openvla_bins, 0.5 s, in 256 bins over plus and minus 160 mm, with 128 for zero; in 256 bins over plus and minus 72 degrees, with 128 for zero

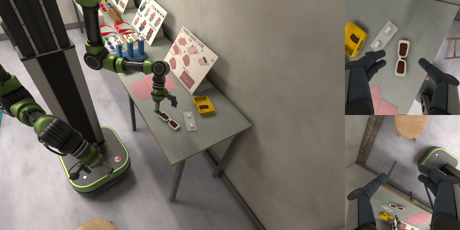R -273 213 751, 2 64 77, -95 -24 22, 67, tips 0 -43 145, 12 42 146, -12 41 146. L -24 -27 1090, 36 68 64, -69 66 -32, 70, tips 0 44 144, 12 -43 145, -12 -43 145. Base. Camera 949, 8 -64 -76

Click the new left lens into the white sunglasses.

done
